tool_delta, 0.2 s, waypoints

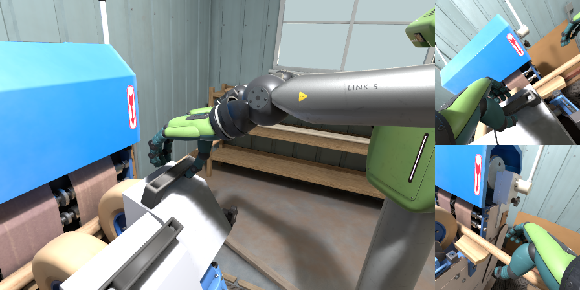R -80 291 780, -32 87 -38, -95 -27 18, 72, tips 15 4 125, 21 91 126, 4 90 125, -12 90 121, -27 89 109. L -68 221 451, -31 94 14, 86 34 -38, 41, tips 15 -18 124, 21 -75 126, 4 -75 125, -13 -76 122, -28 -77 109. Camera 1422, 2 37 93, 100 -4 0

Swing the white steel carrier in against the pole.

R500500500500500500499t500500500i500500500m500500500r500500500l499503499 L494510422500500500501t500501500i500500500m500500500r500500500l499500500
